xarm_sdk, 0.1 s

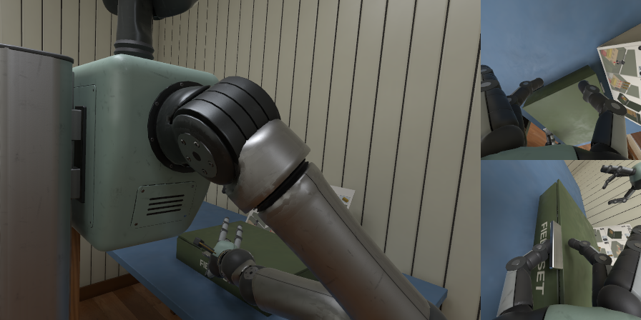R 373 126 890, 43 85 -30, 56 1 83, 23, tips 0 -21 145, 23 103 129, 0 19 147, -23 103 129. L 606 431 1003, 1 -1 -100, 83 -55 1, 57, tips 0 38 145, 23 -102 130, 0 -36 146, -23 -102 129. Base. Camera -184 -531 1266, 69 72 -11, 73 -68 7
right.set_servo_cartesian([373.4, 125.6, 889.8, 110.2, -28.3, 143.2])
right.set_gripper_position(152)
right.move_thumb(0.0, -20.9, 145.0)
right.move_index(23.0, 102.7, 129.1)
right.move_middle(0.0, 19.4, 146.9)
right.move_ring(-23.0, 102.5, 128.7)
left.set_servo_cartesian([605.9, 431.0, 1003.0, 179.5, 0.1, 56.4])
left.set_gripper_position(383)
left.move_thumb(0.0, 38.2, 144.8)
left.move_index(23.0, -101.6, 130.2)
left.move_middle(0.0, -36.4, 146.1)
left.move_ring(-23.0, -102.5, 129.1)
base.move(0.0, 0.0, 0.0)

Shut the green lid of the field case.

right.set_servo_cartesian([372.7, 125.4, 885.2, 109.8, -28.1, 143.4])
right.set_gripper_position(137)
right.move_thumb(0.0, -19.3, 144.7)
right.move_index(23.0, 102.2, 129.0)
right.move_middle(0.0, 19.2, 147.4)
right.move_ring(-23.0, 102.6, 128.6)
left.set_servo_cartesian([605.8, 431.0, 1003.2, 179.5, 0.1, 56.4])
left.set_gripper_position(387)
left.move_thumb(0.0, 38.8, 144.8)
left.move_index(23.0, -103.1, 129.1)
left.move_middle(0.0, -36.7, 146.1)
left.move_ring(-23.0, -102.7, 128.9)
base.move(-0.1, 0.1, 0.0)
